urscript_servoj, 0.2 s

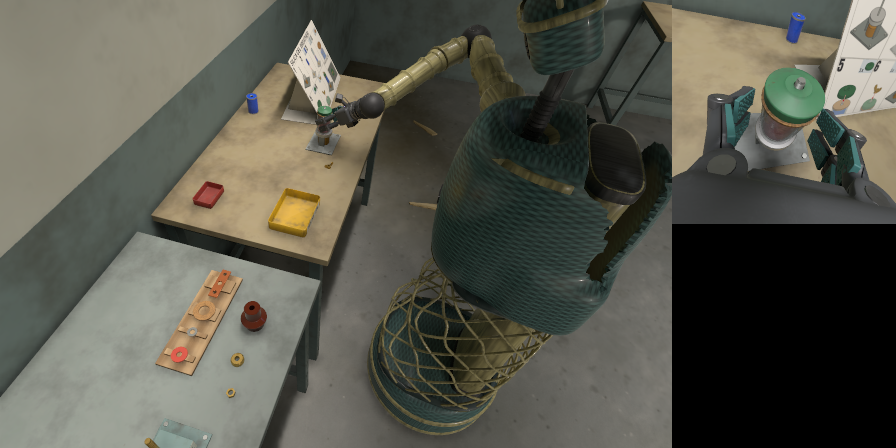R joints 104 73 60 133 25 68 92, 697 -368 114, 78 -18 -59, -22 -98 0, 80. Torso joints 627. Base. Camera 205 892 1014, 21 -63 -74, -93 -37 5
servoj([1.8137, 1.2697, 1.0476, 2.3175, 0.4392, 1.1799, 1.6114])
rq_move(73)
set_torso([0.627])
set_base([0.000, 0.000, 0.0000])

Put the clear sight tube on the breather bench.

servoj([1.7962, 1.2524, 1.0396, 2.2809, 0.4193, 1.1525, 1.6247])
set_base([0.000, 0.000, -0.0003])
